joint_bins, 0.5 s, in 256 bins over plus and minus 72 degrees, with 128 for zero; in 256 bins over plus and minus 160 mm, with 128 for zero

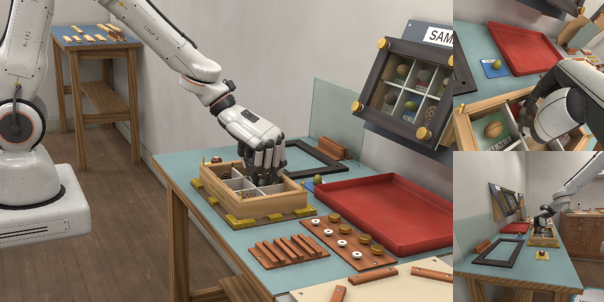R joints 8 8 127 -76 30 95, 589 -153 43, 10 -2 -99, 63 -77 8, 10, tips 22 45 176, 22 89 178, 9 64 89, -14 61 79, -31 60 72. Torso joints 469. Base. Camera 19 -1267 555, 37 87 -33, 92 -39 1

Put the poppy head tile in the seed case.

128 128 128 128 128 128 21 127 120 130 127 135 129 128 128 128 128 128 128 128 128 128 128 128 128 128
